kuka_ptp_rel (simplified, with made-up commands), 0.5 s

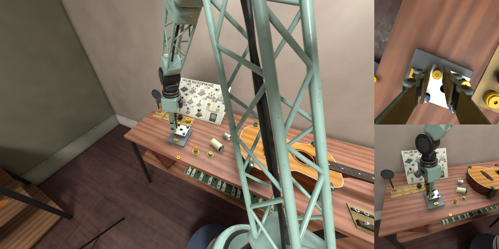R joints -21 30 114 0 36 -56, 666 240 90, 0 0 -100, 97 -23 0, 28. Torso joints 17. Base. Head -5 42. Camera 63 203 653, 74 -6 -67, -8 -100 0

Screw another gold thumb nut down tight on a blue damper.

PTP_REL {A1 -0.02, A2 0.02, A3 -0.08, A4 0.05, A5 0.15, A6 -44.17}
